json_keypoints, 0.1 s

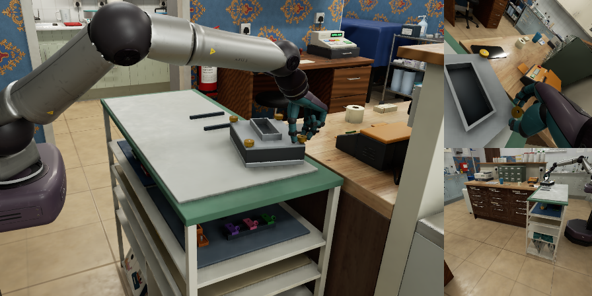R 729 -58 944, -1 -1 -100, 94 33 -1, 31, tips 15 24 124, 24 69 125, 6 70 125, -10 41 65, -22 40 59. Base. Camera 217 -825 1294, 33 86 -40, 93 -36 2
{"arm": {"points": [730.2, -57.1, 1064.3, 704.9, -66.9, 944.7, 752.9, -49.9, 944.0], "thumb": [15.0, 23.7, 124.2], "index": [23.9, 69.2, 125.0], "middle": [6.3, 70.0, 125.1], "ring": [-9.9, 41.0, 65.3], "little": [-21.7, 39.6, 58.8]}, "base": [0.0, 0.0, 0.000]}

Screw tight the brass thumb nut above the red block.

{"arm": {"points": [730.0, -63.6, 1065.5, 713.3, -82.8, 945.4, 746.2, -43.0, 945.6], "thumb": [15.2, 24.3, 124.4], "index": [23.9, 69.2, 125.1], "middle": [6.4, 69.9, 125.1], "ring": [-9.9, 40.7, 64.9], "little": [-20.7, 38.6, 59.8]}}
